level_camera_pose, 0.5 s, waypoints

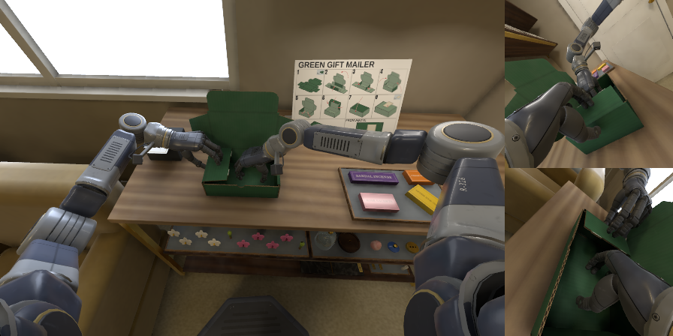R -2 541 413, 0 100 0, -97 0 25, 58, tips 16 10 124, 24 84 125, 6 82 125, -10 41 64, -21 39 58. L -131 477 425, 52 85 -2, -85 52 3, 44, tips 15 -14 125, 24 -71 126, 7 -74 126, -10 -40 66, -21 -39 60. Base. Head -3 50. Camera 558, 0 76 64, 100 0 0
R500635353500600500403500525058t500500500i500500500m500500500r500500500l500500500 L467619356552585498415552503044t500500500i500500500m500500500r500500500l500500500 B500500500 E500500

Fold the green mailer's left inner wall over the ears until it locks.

R500639353500600500403500524057t500501500i500499500m500502500 L466620357548588498412548503018t500490499i500507499m500508498r500500499l500500498 E501500
